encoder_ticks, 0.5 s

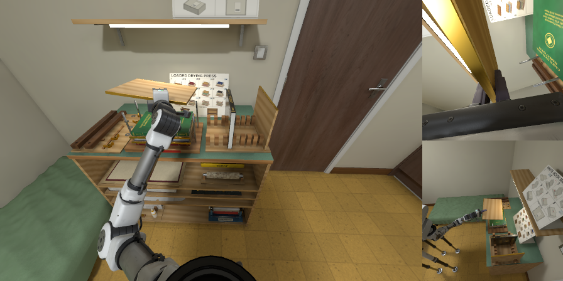R joints -62 58 49 123 -9 -75 -120, 821 207 318, 93 36 -4, -8 12 -99, 10. Torso joints 608. Base. Head 0 39. Camera 257 0 551, 78 0 -63, 0 -100 0
1344,2713,2604,3448,1944,1189,684,10,608,0,0,2048,2048,2491

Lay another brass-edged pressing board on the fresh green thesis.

1325,2555,2656,3458,2116,1279,603,0,608,0,0,2048,2049,2491
